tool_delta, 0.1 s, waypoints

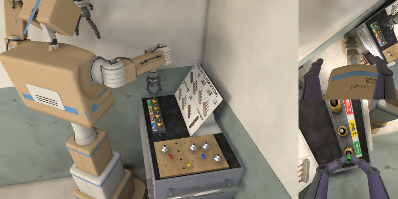R -15 835 1100, -1 100 0, -99 -1 17, 10, tips 0 -12 146, 0 14 146. L -365 406 1099, 0 100 0, 91 0 -42, 126, tips 0 75 146, 0 -74 147. Base. Camera 941, -4 63 78, 100 6 0

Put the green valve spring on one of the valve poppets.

R500501521501500501490t500509496i500487495 L500500500500500500500 B500500501
